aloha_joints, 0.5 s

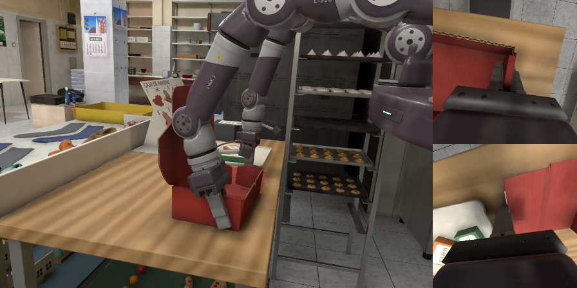R joints 16 51 36 76 13 19 -24, 444 -280 15, 0 7 -100, 7 100 7, 0. L joints -10 73 8 71 2 50 5, 439 115 20, -38 4 -93, 8 100 2, 13. Torso joints 809. Base. Camera 326 734 347, 21 -94 -25, -97 -23 4
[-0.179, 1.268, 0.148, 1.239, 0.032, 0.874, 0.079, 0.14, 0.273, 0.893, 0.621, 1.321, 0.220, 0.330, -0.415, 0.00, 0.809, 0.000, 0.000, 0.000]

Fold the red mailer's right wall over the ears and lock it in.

[-0.187, 1.336, 0.122, 1.170, 0.014, 0.964, 0.101, 0.04, 0.319, 0.811, 0.695, 1.271, 0.702, 0.584, -0.887, 0.00, 0.808, 0.000, 0.000, 0.000]
